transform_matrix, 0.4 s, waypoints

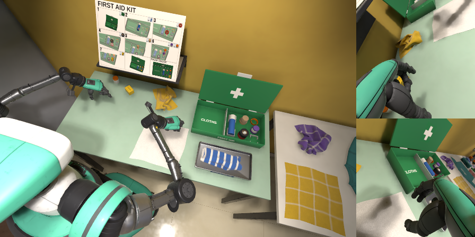R 517 -197 134, 8 -6 -100, 74 -66 10, 46, tips 15 16 124, 24 77 125, 6 77 125, -10 40 66, -21 39 59. L 489 266 145, 1 0 -100, -63 78 -1, 65, tips 15 5 125, 19 -100 126, 5 -49 98, -10 -40 66, -22 -39 59. Base. Camera 119 -376 1019, 45 18 -87, 45 -89 5
right matrix: 0.665 0.743 0.078 0.517 0.747 -0.662 -0.061 -0.197 0.007 0.099 -0.995 0.134; gripper: 0.046; thumb: 0.015 0.016 0.124; index: 0.024 0.077 0.125; middle: 0.006 0.077 0.125; ring: -0.010 0.040 0.066; little: -0.021 0.039 0.059
left matrix: -0.779 -0.627 0.011 0.489 -0.627 0.779 0.001 0.266 -0.009 -0.006 -1.000 0.145; gripper: 0.065; thumb: 0.015 0.005 0.125; index: 0.019 -0.100 0.126; middle: 0.005 -0.049 0.098; ring: -0.010 -0.040 0.066; little: -0.022 -0.039 0.059
base: 0.000 0.000 0.000

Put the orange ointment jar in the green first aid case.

right thumb: 0.015 0.015 0.124; little: -0.021 0.039 0.060
left gripper: 0.072; thumb: 0.015 0.011 0.123; index: 0.015 -0.106 0.123; middle: 0.006 -0.043 0.074; little: -0.022 -0.040 0.059
